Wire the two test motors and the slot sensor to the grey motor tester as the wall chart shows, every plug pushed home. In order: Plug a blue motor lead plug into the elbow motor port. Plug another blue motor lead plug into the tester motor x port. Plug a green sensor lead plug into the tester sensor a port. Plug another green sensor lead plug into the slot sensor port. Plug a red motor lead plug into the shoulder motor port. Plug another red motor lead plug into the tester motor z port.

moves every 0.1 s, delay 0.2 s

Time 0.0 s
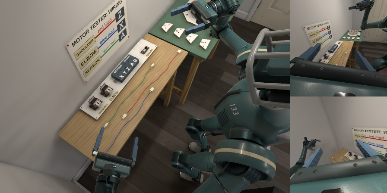C562 R529632398408510462462507592110e598690454 L476666300514512598593534483110e524709234

hold
B505500496
B517501487
B533502474
B546502464
B553502458
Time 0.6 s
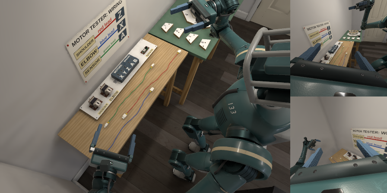C562 R527632401407510464465507593110e598690455 L472665305516512598592534481110e520709236

B554502458
B548503462
B536502472
B519501484
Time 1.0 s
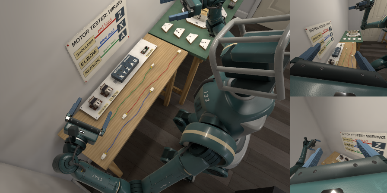C562 R515633419404510476476507597110e593690463 L449666330528512595589533469110e491709255

hold
hold
hold
hold
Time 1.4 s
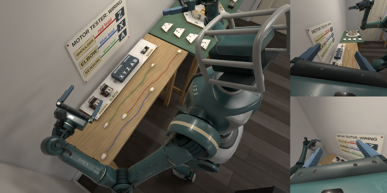C562 R512633425403510480480507598110e591690467 L442666339532512594588533466110e477709265

hold
hold
R500504498502499498500 L500502499498500501500
R499509497503499495494 L500506497495499502495
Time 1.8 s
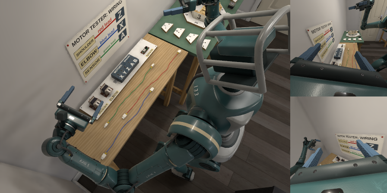C562 R513633424403510480480507598110e592690467 L443666338532512594588534466110e478709265

R498515494505498492500 L501510495491499504500
R497520492508497489495 L501514493488498505493
R496524491510496486500 L501516492485498506500
R497526490510495485496 L501518491483498506495
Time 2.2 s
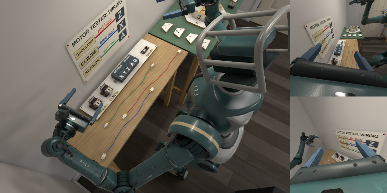C562 R512636423404517478479504598104e591689467 L443668337531520593587534464105e478707262

R497527490510495485500 L501517490483498507500
R497527491511496485495 L501517490483498507496
R497527490511496485500 L501517490483498507500
R498526491511496485495 L501517489483498507495
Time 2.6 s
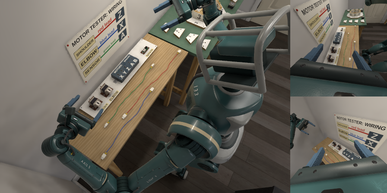C562 R511647419411540477472495596095e588684468 L443675334525543587585532459095e478701257

R498526491510495484500 L501517489484498507500
R498526491510495484496 L501517489484498507495
R498526491511496485500 L500517489483498507500
R499525491511496485495e483487496 L500516489483498507496e501486492
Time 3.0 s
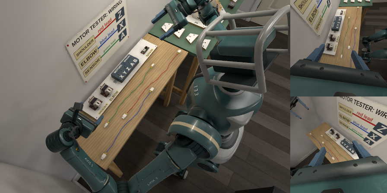C562 R510660415427565480462486592082e582679467 L444683328516568572583530454082e478696252

R499525492510496485500e489481498 L501516489483498507500e501482491
R499525492510495485495e492476498 L501516488483497507495e502482490
R499525492511495485500e491475497 L500515488484497507500e501487494
R498524492511496485496e489474495 L500515488484498507495e500490497
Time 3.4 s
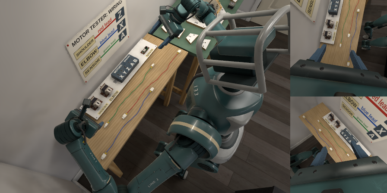C562 R509671411444582488453481586072e575673466 L444691324506585552582525449073e479690249

R498524492510496485500e487474493 L500515488483498507500e498493500
R499524492510496485495e486475491 L501515487483498507495e498493501
R499523492511495486500e483475489 L501514488484498507500e498492500
R499523492511495486495e482475486 L500514488484498507496e498492501
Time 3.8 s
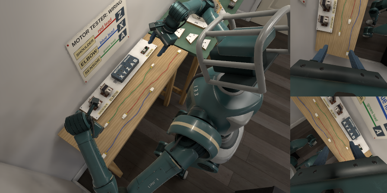C562 R509682408464593499443479579063e570663464 L444697318495595530582521446063e479685247

R499523492510496485500e481475484 L500513488483498507500e497493502
R499523493510496485496e477480481 L501513487483498507495e496494503
R499522493510495485500e476482479 L501513488484498507500e496495504
R499522492511495485494e475481475 L500513488484498506495e496496505
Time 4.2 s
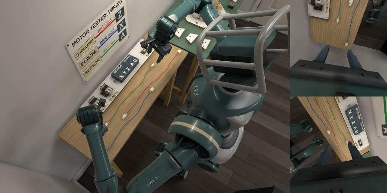C562 R508692404485598513433480572054e562652458 L444703313485599505582515445054e478682247

R499523492511496485500e475480472 L500513487483498506500e496494505
R498525492510496485493e473487470 L501514487483498507492e496488504
R498529491510495486500e472492468 L502516488484498507500e496485503
R498533491510495486494e469501466 L502519486484498507494e496486504
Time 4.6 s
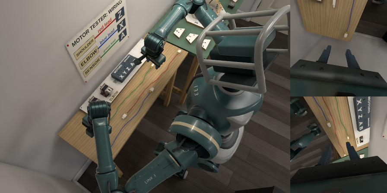C562 R508702401506596529425485564043e552644447 L445709307476595480582509444043e476680249

R497539491511496485500e467512465 L501528486483498507500e495492507
R498546491510496485500e468516462 L501535487484498507500e493499511
R499546494509496487500e472520465 L501539491486498506500e492507513
R499541496508496490500e478524472 L502537493489498504500e493511514
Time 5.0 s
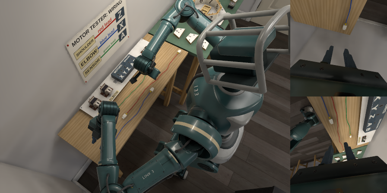C562 R507717398524587544418493557034e539644432 L445719302468584456584504445034e474674251

R499531498506497493500 L501529496492499503500e494510512
R500520499503498495500 L500519498495499502500
R500509500 L501509499497500501500
L501503499499500500500
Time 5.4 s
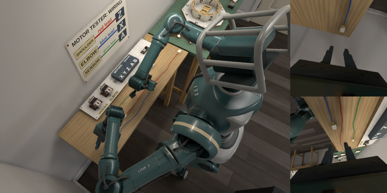C562 R507733396533577554415499553034e529654420 L445733299464574443585501447034e471678257

R500500500
hold
hold
hold
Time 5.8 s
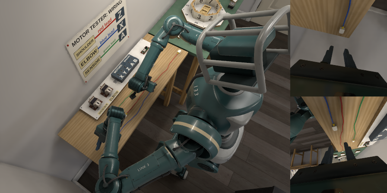C562 R507734396534577555415500553034e528656419 L446734299464573442585500447034e471679258

R500506500 L500506500e499498501
R501514500501500500497 L500513500500500500497e498498503
R502524500 L499522500e498502504
R503529500500501500500 L499527499500499500500e498506505
R503527501 L500526499
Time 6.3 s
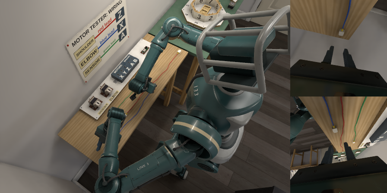C562 R507737396534576555415500553034e527657418 L446737299464573442585500447031e470678258

R502522501 L500521500
R501518500 L500516500
R500516499500500500500 L500515500
R500514500 L500514500
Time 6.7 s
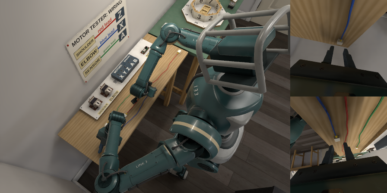C562 R508748397534576555415500553031e526664417 L445747298465573441586500448031e470681261

R500511500 L500511500
R500506500 L500506500
R500502500 L500502500
hold
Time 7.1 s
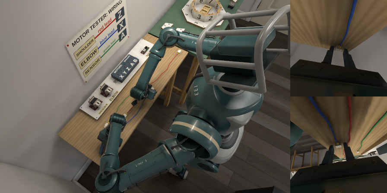C562 R508754396535576555416500554031e525669416 L445753298464573441586500448031e469684262

R500500500500500500469 L500500500501500500469
hold
L500500500500500500500
hold
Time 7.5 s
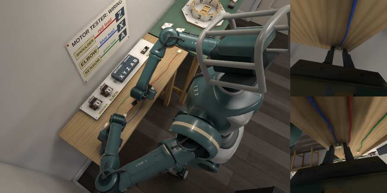C562 R508755396534576555415500553024e525669416 L445754298464573442585500448022e469684262

hold
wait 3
R499495500498500501500 L501495501502500498500
R498489500495500503500 L501489503505500497500
R497481500491500506500 L501480506508500495500
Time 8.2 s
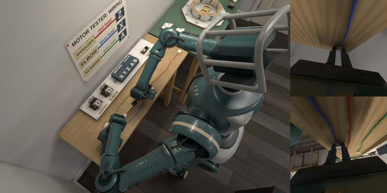C562 R508755396534576555415500553017e525669416 L445754298464573442585500448017e469684262

R496474500489500507500 L502474508511500493500
R494470500487500508500 L502471510513500491500
R493471500485500509500 L502471513514500490500
R490475502485500510500 L502474518515500490500
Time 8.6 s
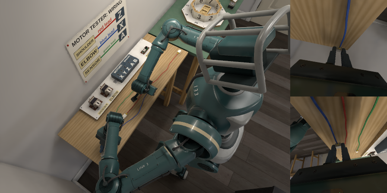C562 R507747396528584546415500553017e529662424 L446746301470582451585500448017e471680257

R487481504485500510500 L503478523515500490500
R485485506485500509500 L504483527515500490500
R484488507484500509500 L504487531515500490500
R483491507484500510500 L504490535515500490500
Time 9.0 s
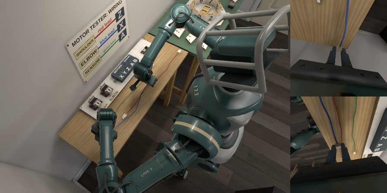C562 R503736397516595526415499553017e538654437 L447735308482594471585500448017e474675252

R482493507485500510500 L504492538516500490500
R481494507485500510500 L505494539516500490500
R481494508484500510500 L505495540515500490500e493501512
R481495509484500510500 L505495540515500490500e493500513
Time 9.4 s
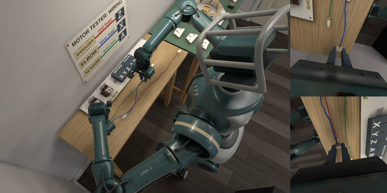C562 R495732400502600503415500553017e547656448 L449730323497600493585499448017e472675255

R480496509485500510500 L505494541516500490500
R480496508485500510500 L505494541516500490500
R480496508485500510500 L505494540515500490500
R480496509485500510500 L505494540515500491500
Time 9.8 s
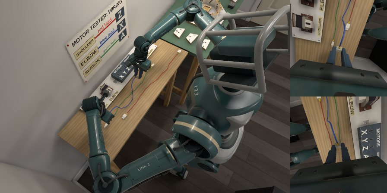C562 R487730403487597480415500553017e555662455 L450728340511598516585499447017e469676261

R480495509484500510500 L504493540516500491500
R481495509484500510500 L504493540516500490500
R481496510485500510500 L504493540516500490500
R481498509485500510500 L504494540516500490500
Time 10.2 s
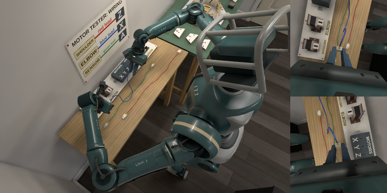C562 R478728406474587458415500553017e561671460 L452725358524590537585500447017e466679267

R481500509485500510500 L504497537515500490500
R485509508488500508500 L504508529512500492500
R490517505492501505500 L502517519508500495500
R495519502 L501520510
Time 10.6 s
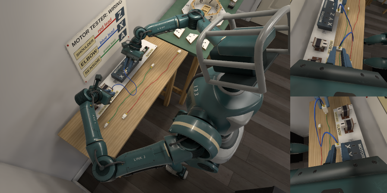C562 R470727411463571440415500553017e563681460 L453723375536574556584499446017e465685276

R498516500499500501500 L501517503
R500514500 L501514500
R500512500e499502499 L500511499
R500507500 L500506500e500499499
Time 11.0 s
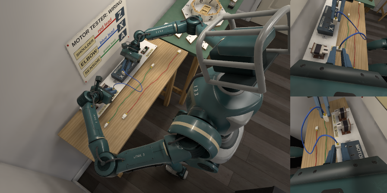C562 R467734412459564435416500554017e563689459 L454730380539568562584500446017e465691279

L500502500
hold
hold
hold
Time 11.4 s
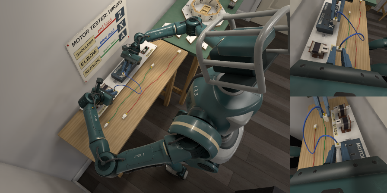C562 R467737412459564435416500554017e563689459 L454733380539568561584500446017e465691279

hold
L500500499
hold
hold
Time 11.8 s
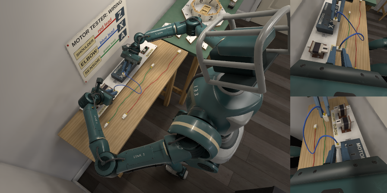C562 R467737412459564435416500554017e563689459 L454733380539568561584500446017e465691279

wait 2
R496500502 L496501504
R490501505 L490501508501499500500
R484502508499500500500 L484502512
R481502510499501500500 L481502514501499500500
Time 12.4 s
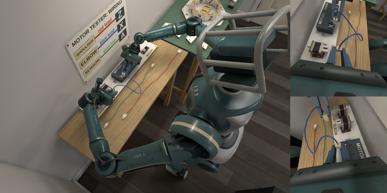C562 R466737412459564436416500554017e563689458 L454733380539568561584500446017e465691279

R483502509 L484502513
R488502506 L489501509
R494503503 L494503505
R498505501 L498505502
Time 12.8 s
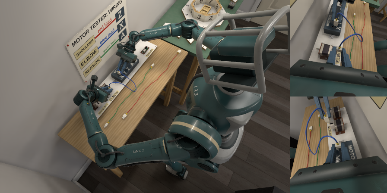C562 R459738416459564435416501554017e556691454 L447734385539568563585500447017e464692287

R500507500 L499507500
R500507500 L500507500
R500508500 L500508500
R500510500 L501510500
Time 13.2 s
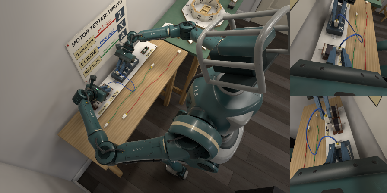C562 R458740417459564435416500554017e555692452 L445736386539568563585500447017e464693289

R500513500 L501513500
R500516500 L501516500
R500515500 L501515500
hold
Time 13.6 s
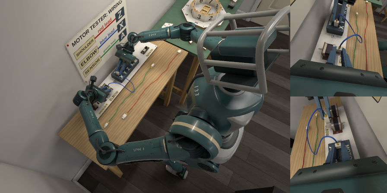C562 R458741417458563435416500554017e555693452 L445737386538567564585501448017e464694289

hold
hold
R500505500 L501505500
R500500500 L501500500
R500499500 L501498499
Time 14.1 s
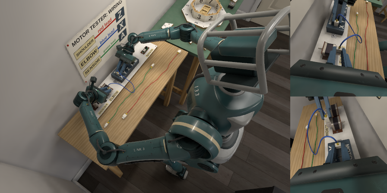C562 R458742417458562434416500554017e554694452 L445738386538566564585501448017e465695289

hold
hold
hold
R501498500
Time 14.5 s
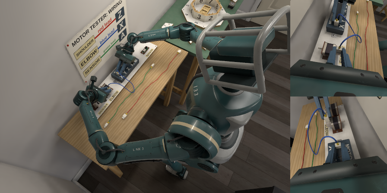C562 R458742417459564435416500554017e555693452 L445738386538568563585501448017e464694289

hold
hold
L501499500500500500500
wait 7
R501498500500500500515 L500499500500500500515
hold
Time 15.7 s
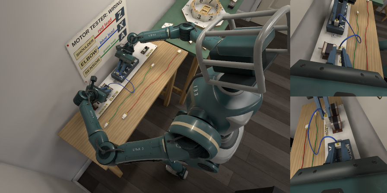C562 R458742417458564436416500554017e555693452 L445738386538568563585501448017e464694289

R501498500
L500501500
hold
R502497503 L499497497
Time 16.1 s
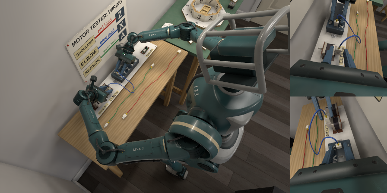C562 R458741417458564436416500554032e555692452 L445737387538568563585501448032e464694289

R505492507 L496491492
R509485512 L493483487
R512479516501500500497 L491478483499500500497
R513473516503500498500 L491474482496501502500
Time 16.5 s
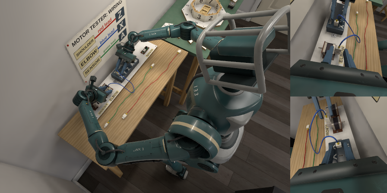C562 R459740418458564436416500554032e556692453 L444736385538568563585501448032e464693288

R514467513507499495500 L493470483492501505500
R515465509511499492500 L497470485488500508500
R515464507514500491497 L499472485486500509497
R517470506515500490500 L501478485485500510500
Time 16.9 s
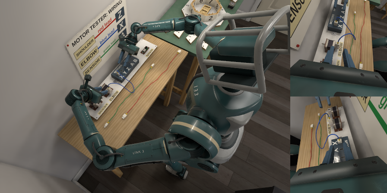C562 R464728424461569439416500554029e561684458 L441725378536573559585500447029e463687284

R520478506515499490500 L501484484484500510500
R522485507515499490500 L502489482484500510500
R523490508516500490500 L502493481485500510500
R524493508516500490500 L502495480485500510500
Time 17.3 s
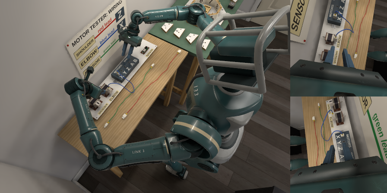C562 R472716427471585455416500554026e562670460 L441715371525588541585501447026e462676283

R525496508515500490500 L503497480485500510500
R526498509515500490500e502480498 L503499479484501510500
R526500509515500490500e501480497 L503500478484501510500
R526501508515500490500e501484497 L503501479485500510500
